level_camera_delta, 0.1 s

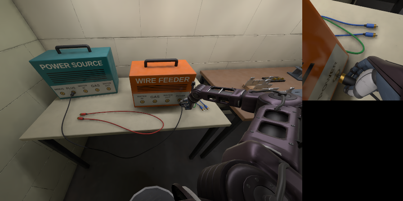R 209 499 500, -65 64 42, 71 70 4, 19, tips 13 24 105, 20 55 106, 5 55 105, -8 34 55, -18 33 50. Base. Head -28 43. Camera 1360, 0 68 73, 100 0 0

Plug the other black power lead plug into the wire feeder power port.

R500500500500500500484t500500499i500499500m500494500r500500500l500500500 B500500500
